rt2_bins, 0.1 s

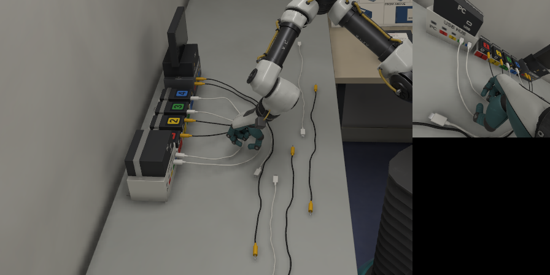R 438 -421 878, 1 1 -100, 49 -87 0, 9, tips 18 30 106, 18 64 108, 6 44 75, -10 40 66, -21 39 60. Base. Camera 1075 524 1815, -38 -69 -62, -84 53 -8

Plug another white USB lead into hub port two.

0 128 129 128 128 128 128 231 128 128 128 128 128 128 128 128 128 128 128 128 128 128 128 128 128 128
